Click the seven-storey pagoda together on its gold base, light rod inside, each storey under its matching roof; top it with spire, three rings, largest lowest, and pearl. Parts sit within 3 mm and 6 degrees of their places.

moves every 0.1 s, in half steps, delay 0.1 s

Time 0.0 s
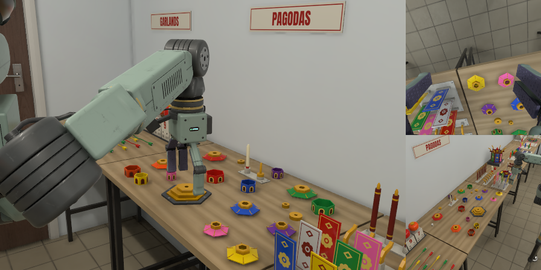C516 R490574430500600500464500593120e454538351

hold
R500494500
R500482500e500482500
R500466500e500464500
R500454500e500456500
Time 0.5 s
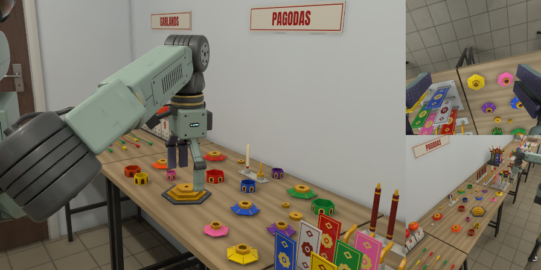C516 R490571430500600500464500593120e454536351

R500450500e501456502
R500452500e501456502
R500458500e500458500
R500464500e500460500
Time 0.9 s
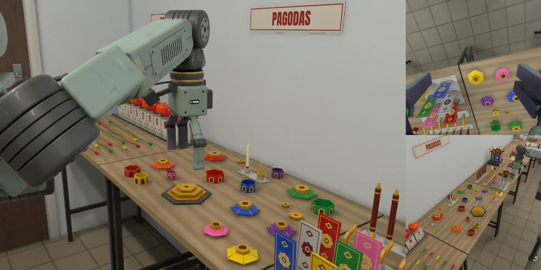C516 R490559430500600500464500593120e454524351

R500474500e501464497
hold
hold
hold
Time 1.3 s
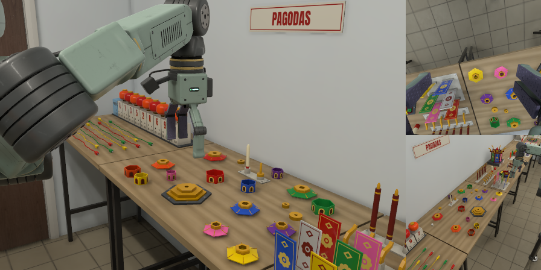C516 R490556430500600500464500593120e454519351

hold
hold
hold
Re513516500
Re522528500
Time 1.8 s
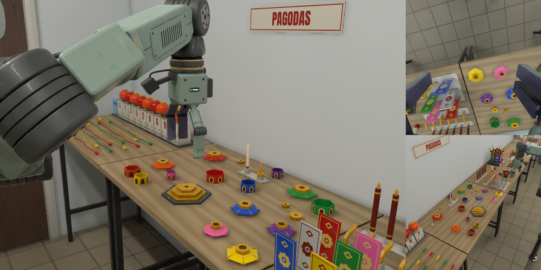C516 R490556430500600500464500593120e454520351

R500500500
hold
hold
B501501499
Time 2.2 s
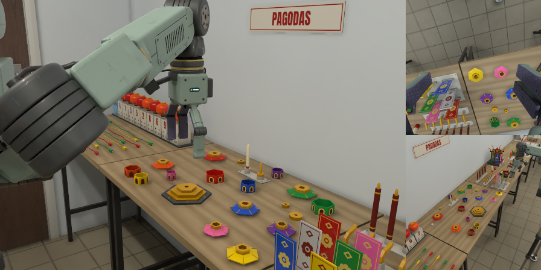C516 R490556430500600500464500593120e457523351

B504505496
B508512490
B513519484
B518525478
